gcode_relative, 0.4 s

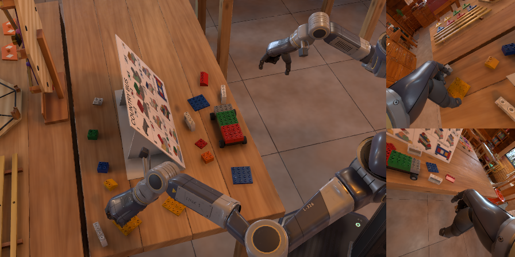R 431 -313 112, 0 0 -100, 100 7 0, 55, tips 15 -1 124, 15 94 125, 6 44 74, -10 40 66, -22 39 59. L 674 390 61, 10 -12 -99, -77 -64 0, 49, tips 15 -3 124, 15 -90 125, 6 -44 74, -10 -41 66, -22 -39 59. Base. Camera 272 844 1129, 25 -59 -77, -92 -38 0

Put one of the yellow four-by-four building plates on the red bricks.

T2 G91 G1 X0.9 Y2.3 Z-19.0 A-2.6 B-2.4 C15.9 S49.0
